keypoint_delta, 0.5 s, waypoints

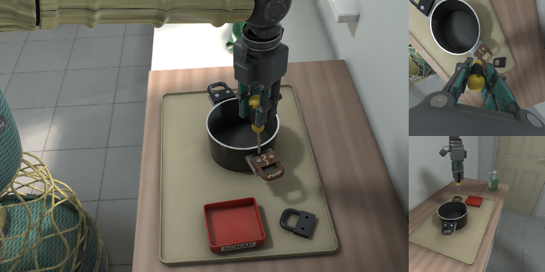R 71 594 619, 0 100 0, 71 0 -71, 27. Camera 836, -4 73 68, 100 5 0

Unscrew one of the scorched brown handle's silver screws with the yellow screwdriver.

R499502496506500493493500507
